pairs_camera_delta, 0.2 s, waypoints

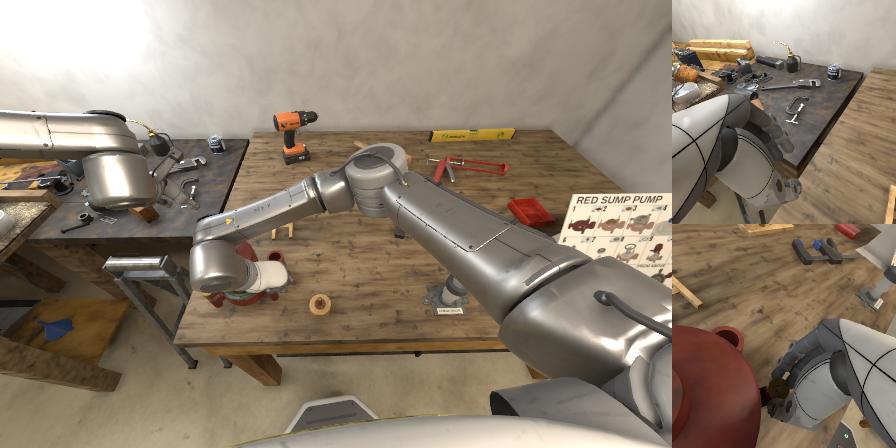R -177 162 654, -25 55 80, 91 -15 39, 21, tips 15 31 134, 26 69 136, 6 68 134, -11 45 62. L -370 -58 613, 23 33 92, 83 43 -36, 31, tips 15 -27 134, 25 -75 135, 7 -74 135, -11 -44 71. Base. Camera 688, 0 -65 -76

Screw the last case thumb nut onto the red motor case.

R: position x=+1 y=+0 z=+0 rotation rx=-4.1 ry=+8.1 rz=+11.5 grip=-15 thumb thumb_x=+0 thumb_y=+14 thumb_z=-4 index index_x=-2 index_y=-8 index_z=-2 middle middle_x=+0 middle_y=-2 middle_z=+0 ring ring_x=+0 ring_y=+1 ring_z=-2 | L: position x=+0 y=+0 z=+0 rotation rx=+0.0 ry=-0.1 rz=+0.0 grip=-1 thumb thumb_x=+0 thumb_y=+0 thumb_z=+0 index index_x=+0 index_y=+0 index_z=+0 middle middle_x=+0 middle_y=-1 middle_z=+0 ring ring_x=+0 ring_y=+0 ring_z=+0 | base forward=+0 left=+0 turn_left=+0.0
